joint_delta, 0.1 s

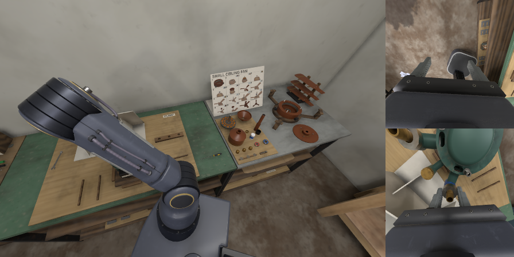R joints -23 41 -57 86 18 60 146, 500 -348 223, 0 0 -100, -3 100 0, 35. L joints -34 32 -77 86 16 73 -26, 436 400 324, 0 -1 -100, 26 -96 1, 92. Torso joints 565. Base. Head -76 52. Camera -8 -73 792, 14 -60 -78, -97 -24 0

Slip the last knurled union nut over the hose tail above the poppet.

R500499500503499499499515 B500500500
